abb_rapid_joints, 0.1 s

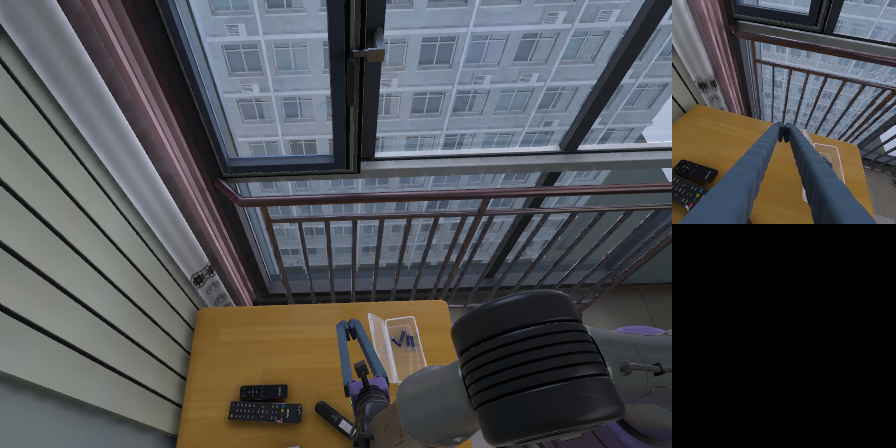R joints -8 48 123 -82 47 -13, 635 -211 936, 11 -72 -69, -99 -16 1, 0. Torso joints 268. Camera 652 166 2054, 1 -54 -84, -100 2 -3
MoveAbsJ [-8.5,47.6,123.4,-82.1,47.2,-12.7], vmax, fine, tool0;
g_MoveTo 0.0;
Set_torso [268.3];

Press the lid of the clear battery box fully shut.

MoveAbsJ [-8.1,47.3,123.7,-82.5,45.5,-13.1], vmax, fine, tool0;
